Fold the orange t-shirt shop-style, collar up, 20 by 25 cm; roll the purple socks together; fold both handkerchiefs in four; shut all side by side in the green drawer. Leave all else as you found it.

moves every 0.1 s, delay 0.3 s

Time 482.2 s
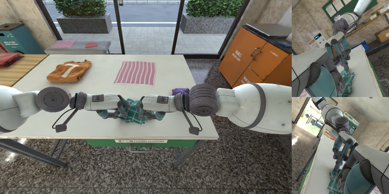C548 R493609317458590511413456523000t530555600i526561654m508555593e648561276 L473608319543590512413544477000t530446600i526440654m509446593e332549252 E500548

hold
hold
R500502500 L500501501
R499503500 L500503501
R498504500 L500504501
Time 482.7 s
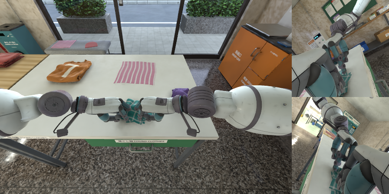C548 R492610317458590511413456523000t530555600i526561654m508555593e648563276 L474610317543590512413544477000t530446600i526440654m509446593e332549252 E500548

R498505500 L500505501
R498506500 L500506502
R499506500 L500506501
R499506500 L500506501
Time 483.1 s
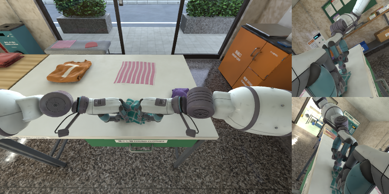C548 R492612317458590511413456523000t530555600i526561654m508555593e647564277 L474611317543590512413544477000t530446600i526440654m509446593e332550253 E500548

R500506500 L500506500
R500505500 L500505500
R500503500 L500503500
hold
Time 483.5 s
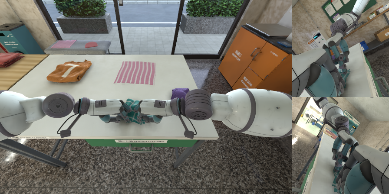C548 R491614316458590511413456523000t530555600i526561654m508555593e647565277 L474614318543590512413544477000t530446600i526440654m509446593e333551253 E500548

Li500501500
hold
Ri500498499
Li500502499
R501501500
R502501501
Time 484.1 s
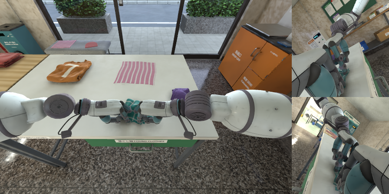C548 R491615317458590512413456523000t530555600i526561654m508555593e646566277 L474614318543590512413544477000t530446600i526439654m509446593e333551253 E500548

R504500501i499500500 Li500503499
R505500501 Li500504499
R506501501i500499500
R506501502 Li500503499
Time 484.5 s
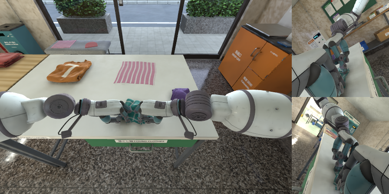C548 R492615317458590512413456523000t530554600i526560654m508555593e647566276 L474614318543590512413544477000t530446600i526439654m509446593e333551253 E500548

R505500502
R505501502
R504501501i500498499
R503501501
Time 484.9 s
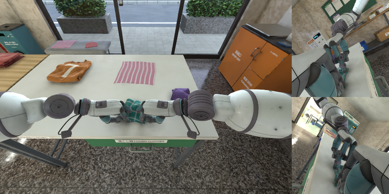C548 R494615317458590512413456523000t530555600i526560654m508555593e648564275 L474614318543590512413544477000t530446600i526440654m509446593e333551254 E500548

hold
Ri500498499
Ri500497499
Ri500498499
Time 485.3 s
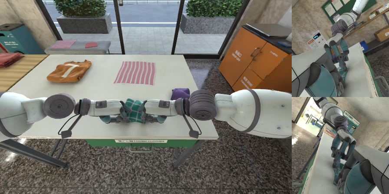C548 R496615318458590512413456523000t530555600i526560653m508555593e649563274 L474614318543590512413544477000t530446600i526440654m509446593e333551253 E500548

hold
R500502500i500496499
R500503500i500497499
R502503500
R504503501i500497499
R505503501i500497499
R505503501e503495498
R506503502i501495498e503494498 L499502501
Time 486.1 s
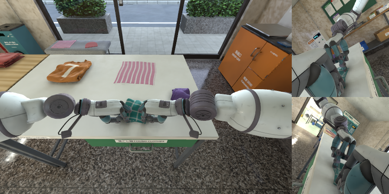C548 R496615318458590512413456523000t530555600i526560654m508555593e649563274 L474614318543590512413544477000t530446600i526440654m509446593e333551254 E500548

R506502502e503495497
R506503502e503496497 Li500503499
R505503501i500498499e503497497
R505502501e502497497
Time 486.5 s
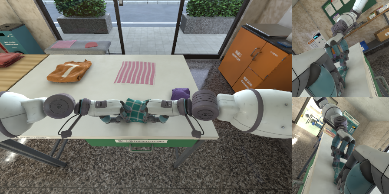C548 R498615318457590512413456523000t530555600i526560654m508555593e651561273 L474614318543590512413545477000t530446600i526440654m509446593e333551253 E500548

R504502502e502497498 L500503500
R503502502
R503502501i500499499
hold
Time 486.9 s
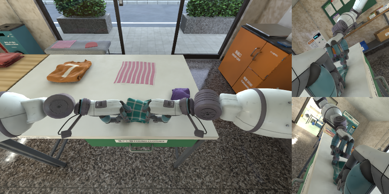C548 R500616318458590512413456523000t530554600i526559653m508555593e652559271 L474614318543590512413545477000t530446600i526440654m509446593e333551253 E500548

hold
Ri500499500
hold
hold
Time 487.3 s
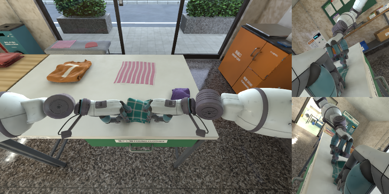C548 R502615319458590512413456523000t530554600i526559653m508555593e652558270 L474614318543590512413545477000t530446600i526440654m509446593e333551253 E500548

R500499500i500498499
R500496500 Li500504499
R499491500
R498488499i500501500
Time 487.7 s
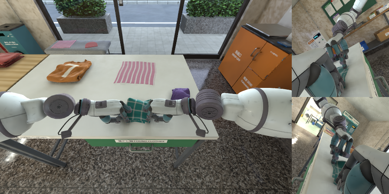C548 R502615319458590512413456523000t530554600i526560654m508555593e652558271 L474614318543590512413545477000t530446600i526440654m509446593e333551253 E500548

R496489497
R493492495 Lt500499500
R491494492i500502501
R490496492
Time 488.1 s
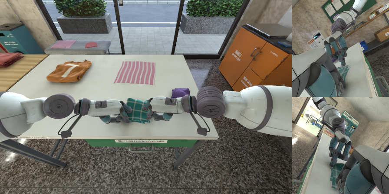C548 R501612318458590511413456523000t530554600i526559653m508555593e653557270 L474614318543590512413545477000t530446600i526440654m509446593e333551253 E500548

R490500495i500501500 Li500504498
R490504498i500499500
R492505500 Li500503499
R495504502
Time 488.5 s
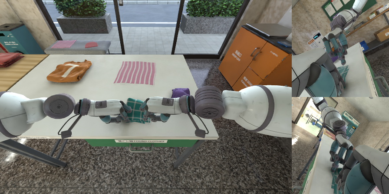C548 R497609315458590512413456523000t530554600i526560654m508555593e651558272 L474614318543590512413545477000t530445600i526441654m509446593e333551253 E500548

Li500503499
R499501501 Li500504499
hold
Li500503499
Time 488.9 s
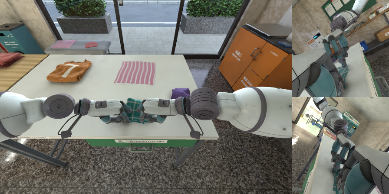C548 R494611315458590511413456523000t530555600i526560654m508555593e649561274 L474614318543590512413545477000t530445600i526441653m509446593e333551253 E500548

Li500502499
R500501501 L500503501
R500503501
R499504501 Li500501499
R499505501
